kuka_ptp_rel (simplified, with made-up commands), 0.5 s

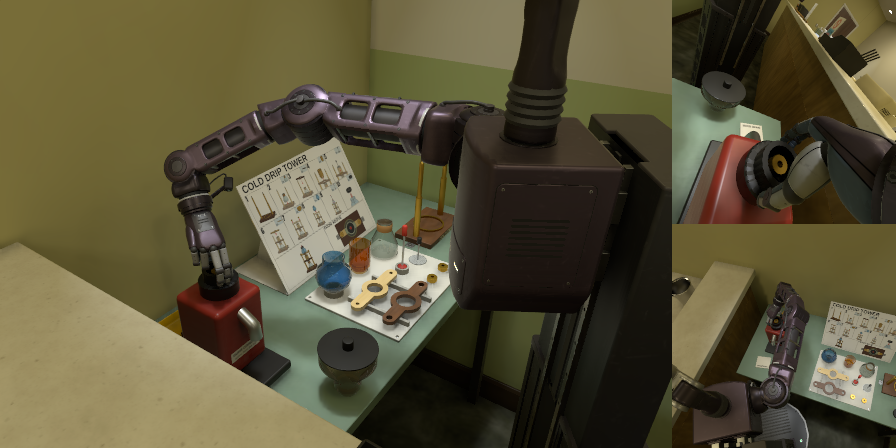R joints 93 30 -133 47 157 -81 -124, 530 -213 250, 0 0 -100, -51 86 1, 64, tips 13 1 105, 20 77 106, 5 78 105, -8 34 55, -17 33 50. Torso joints 770. Base. Camera 245 653 860, 6 -86 -50, -100 -6 0

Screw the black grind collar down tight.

PTP_REL {A1 0.30, A2 0.57, A3 0.19, A4 1.11, A5 -0.06, A6 1.08, A7 0.70}
GRIP(53.2)
SET_thumb({thumb_x 0.5, thumb_y 5.8, thumb_z 0.0})
SET_index({index_x 0.0, index_y -6.3, index_z 0.1})
SET_middle({middle_x 0.0, middle_y -7.5, middle_z 0.0})
